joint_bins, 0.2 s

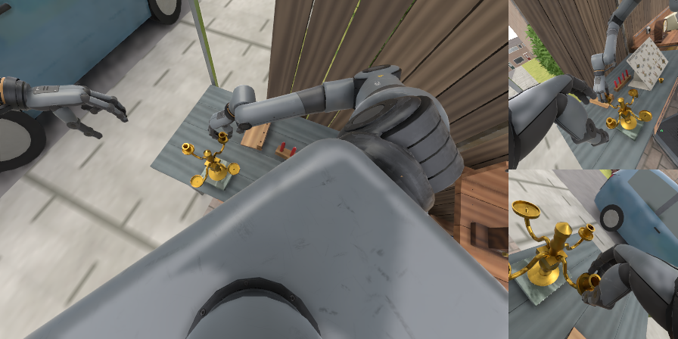R joints 28 62 -62 112 50 -36 10, 499 -152 207, -2 0 -100, 65 76 -2, 35, tips 16 21 124, 26 73 124, 6 72 124, -13 40 61. L joints 74 63 -69 85 140 -72 -59, 554 128 447, -26 -19 -95, 0 98 -20, 67, tips 17 -5 124, 27 -88 125, 6 -88 125, -13 -41 67. Torso joints 843. Base. Head -35 69. Camera 96 -33 832, 30 -21 -93, -58 -82 0

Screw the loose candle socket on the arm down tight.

160 131 112 112 221 125 18 91 128 128 128 128 128 128 128 128 128 128 128 130 128 128 128 128 128 128 128 179 128 128 128 128 128 128 128 128 128 128 128 128 128 128 128 128 128 128
